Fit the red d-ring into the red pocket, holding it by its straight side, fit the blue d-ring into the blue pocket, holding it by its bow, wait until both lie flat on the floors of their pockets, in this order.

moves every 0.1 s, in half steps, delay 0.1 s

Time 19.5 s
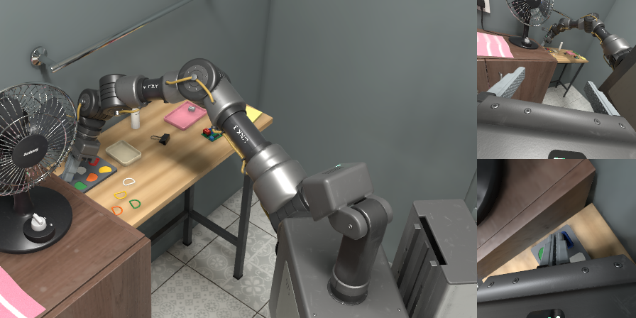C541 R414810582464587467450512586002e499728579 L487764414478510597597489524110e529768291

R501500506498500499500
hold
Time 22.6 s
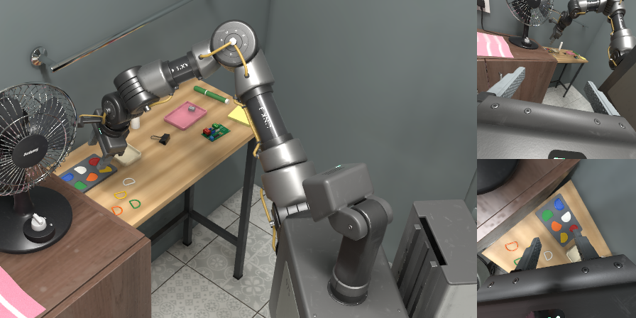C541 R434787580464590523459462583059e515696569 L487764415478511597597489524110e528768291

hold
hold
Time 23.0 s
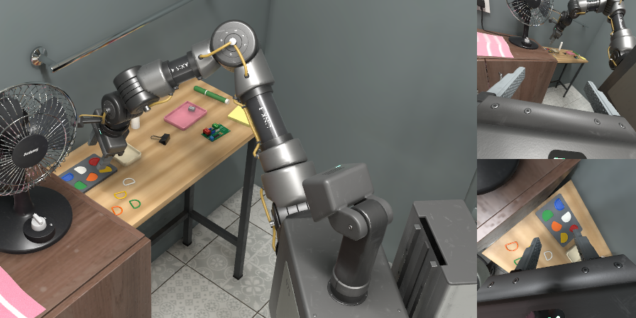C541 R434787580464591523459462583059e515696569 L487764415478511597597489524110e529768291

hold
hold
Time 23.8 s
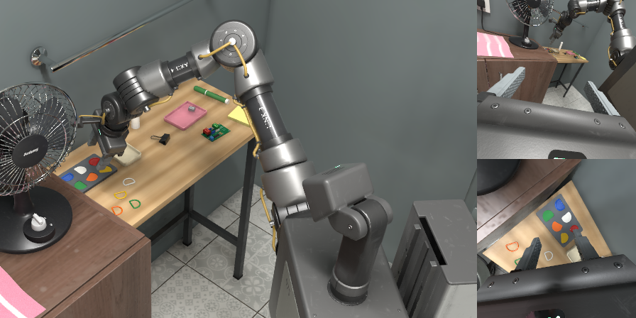C541 R434787580464591523459462583059e515696569 L487764414477510597597489524110e529768291

hold
hold
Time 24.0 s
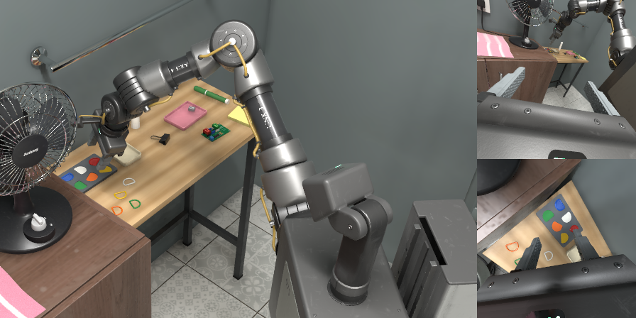C541 R434787580464591523459462583059e515696569 L487764414477511597597489524110e529768291

hold
hold
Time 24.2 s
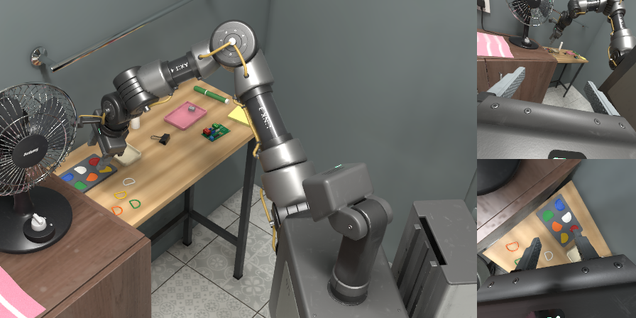C541 R434787580464591523459462583059e515696569 L487764414477510597597489524110e529768291

hold
hold
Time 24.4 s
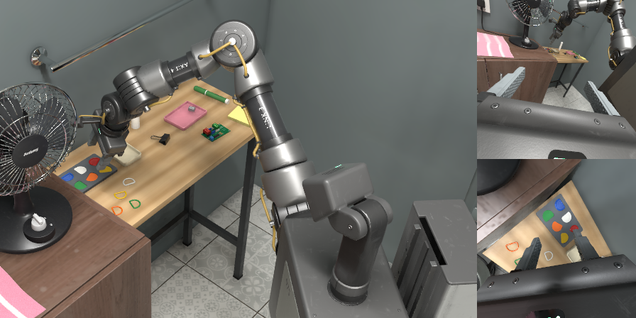C541 R434787580464591523459462583059e515696569 L487764414478511597597489524110e529768291

hold
hold
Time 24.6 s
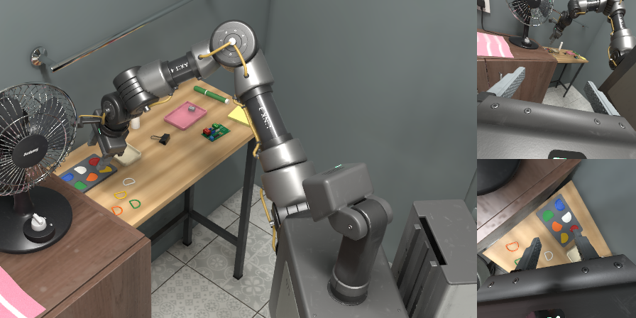C541 R434787580464591523459462583059e515696569 L487764414477510597597489524110e529768291

done
